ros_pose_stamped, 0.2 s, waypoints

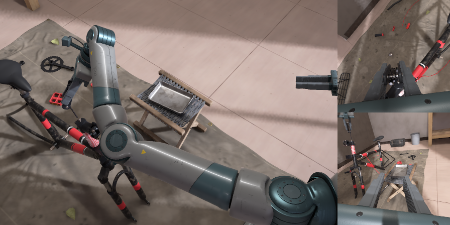R 649 -87 586, 33 91 -26, 85 -41 -33, 45. L 565 804 708, -18 58 -79, 98 1 -21, 28. Camera -166 537 1596, 58 -7 -81, -11 -99 1
right_pose: {position: {x: 0.6493, y: -0.0871, z: 0.5864}, orientation: {x: -0.719, y: -0.334, z: -0.432, w: 0.430}}
right_gripper: {position: 0.0448}
left_pose: {position: {x: 0.5647, y: 0.8037, z: 0.7081}, orientation: {x: -0.688, y: -0.651, z: -0.140, w: 0.288}}
left_gripper: {position: 0.0281}

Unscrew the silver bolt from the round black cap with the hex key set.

right_pose: {position: {x: 0.6493, y: -0.0872, z: 0.5863}, orientation: {x: -0.719, y: -0.334, z: -0.432, w: 0.430}}
left_pose: {position: {x: 0.5614, y: 0.8054, z: 0.7119}, orientation: {x: -0.786, y: -0.548, z: -0.194, w: 0.211}}
left_gripper: {position: 0.0000}
